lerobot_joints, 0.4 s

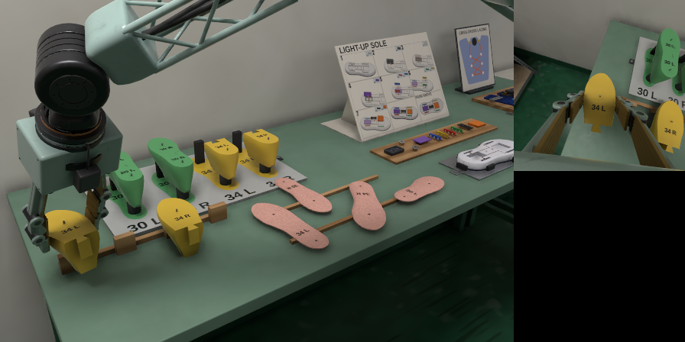R joints 30 56 60 -26 50 64, 923 -653 116, 7 -43 -90, -99 -17 1, 75. Torso joints 27. Camera 1027 97 570, -49 -75 -45, -83 55 0
{"j1.pos": 30.2, "j2.pos": 55.7, "j3.pos": 60.0, "j4.pos": -26.2, "j5.pos": 50.1, "j6.pos": 64.3, "grip.pos": 43, "t1.pos": 27.2}

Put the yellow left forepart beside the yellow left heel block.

{"j1.pos": 35.4, "j2.pos": 51.5, "j3.pos": 64.7, "j4.pos": -24.4, "j5.pos": 49.3, "j6.pos": 59.7, "grip.pos": 37, "t1.pos": 27.2}
